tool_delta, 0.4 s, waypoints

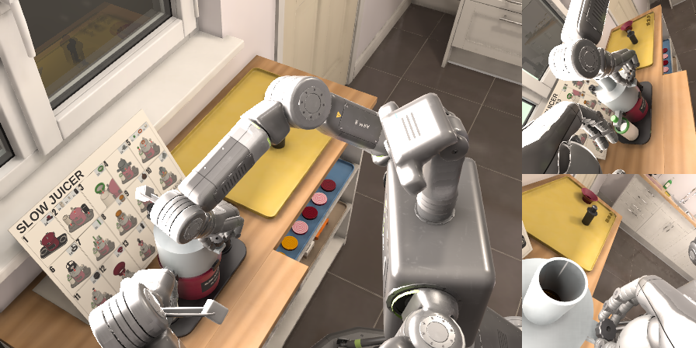R -87 936 675, 0 100 0, 58 0 82, 18, tips 14 30 124, 24 63 125, 6 64 125, -10 43 56, -22 42 51. L -146 804 429, 0 100 1, 7 1 -100, 32, tips 15 -23 124, 24 -70 125, 6 -70 125, -10 -40 66, -22 -39 59. Base. Camera 1957, 0 74 68, 100 0 0

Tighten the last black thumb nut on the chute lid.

R500500500500500500503t500499500i500501500m500501500r500500500l500500500 L500500500500500500501t500500500i500500500r500500500l501500499 B500500500
